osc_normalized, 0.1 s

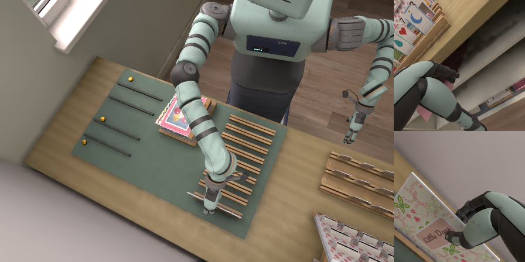R 743 -74 910, 2 0 -100, 98 -17 2, 17, tips 13 25 104, 18 54 105, 3 54 105. L 287 384 720, -1 0 -100, -100 0 1, 81, tips 13 10 103, 18 -89 104, 3 -90 105. Base. Camera 837 -8 1832, -34 -19 -92, -26 96 -10

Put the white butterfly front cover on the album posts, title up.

[0.000, 0.000, 0.000, 0.000, 0.000, 0.000, 0.62, 0.000, 0.014, 0.000, 0.000, -0.013, 0.000, 0.000, -0.020, 0.002, 0.000, 0.000, 0.000, 0.000, 0.000, 0.000, -1.00, 0.000, 0.000, 0.000, 0.000, 0.000, 0.000, 0.000, 0.000, 0.000, 0.000, 0.000, 0.000]
